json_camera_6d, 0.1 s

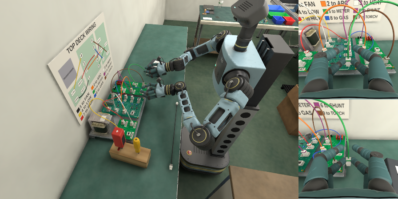R -14 -192 1123, -92 13 38, 17 -73 66, 17, tips 19 -17 131, 19 17 131, -19 13 131, -19 -12 130. L -32 -48 991, -94 5 33, 21 -69 69, 18, tips 19 17 131, 19 -17 131, -19 -12 131, -19 12 130. Base. Camera 822, 0 -68 -73
{"right": {"position": [-0.014, -0.192, 1.123], "rotation": [-0.363, -0.671, -0.647, 0.172, -0.731, 0.661], "gripper": 0.017, "thumb": [0.019, -0.017, 0.131], "index": [0.019, 0.017, 0.131], "middle": [-0.019, 0.013, 0.131], "ring": [-0.019, -0.012, 0.130]}, "left": {"position": [-0.032, -0.048, 0.991], "rotation": [-0.265, -0.720, -0.641, 0.208, -0.692, 0.691], "gripper": 0.018, "thumb": [0.019, 0.017, 0.131], "index": [0.019, -0.017, 0.131], "middle": [-0.019, -0.012, 0.131], "ring": [-0.019, 0.012, 0.130]}, "base": [0.000, 0.000, 0.000]}

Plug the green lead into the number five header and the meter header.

{"right": {"position": [-0.065, -0.190, 1.125], "rotation": [-0.345, -0.680, -0.647, 0.187, -0.726, 0.662], "gripper": 0.017, "thumb": [0.019, -0.017, 0.131], "index": [0.019, 0.017, 0.131], "middle": [-0.019, -0.029, 0.098], "ring": [-0.019, 0.030, 0.098]}, "left": {"position": [-0.046, -0.053, 1.000], "rotation": [-0.259, -0.710, -0.655, 0.191, -0.702, 0.686], "gripper": 0.018, "thumb": [0.019, 0.017, 0.132], "index": [0.019, -0.017, 0.131], "middle": [-0.019, 0.029, 0.097], "ring": [-0.019, -0.029, 0.099]}, "base": [0.000, 0.000, 0.000]}
